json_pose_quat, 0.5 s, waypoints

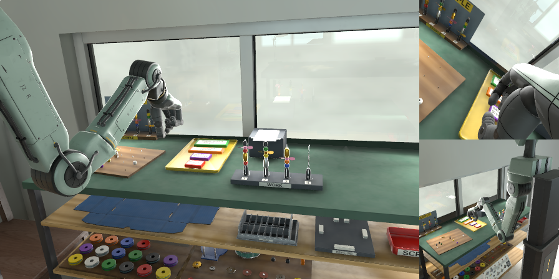R 605 -56 114, 5 0 -100, 100 7 5, 6, tips 22 39 128, 24 75 130, 8 52 89, -13 48 79. Base. Camera -364 -591 466, 88 35 -32, 35 -94 -6
{"arm": {"position": [0.605, -0.056, 0.114], "rotation": [0.017, 0.683, 0.730, 0.018], "gripper": 0.006, "thumb": [0.022, 0.039, 0.128], "index": [0.024, 0.075, 0.130], "middle": [0.008, 0.052, 0.089], "ring": [-0.013, 0.048, 0.079]}, "base": [0.000, 0.000, 0.000]}

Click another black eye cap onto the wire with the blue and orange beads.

{"arm": {"position": [0.619, 0.138, 0.088], "rotation": [0.016, 0.682, 0.731, 0.021], "gripper": 0.005, "thumb": [0.022, 0.038, 0.128], "index": [0.024, 0.074, 0.130]}}
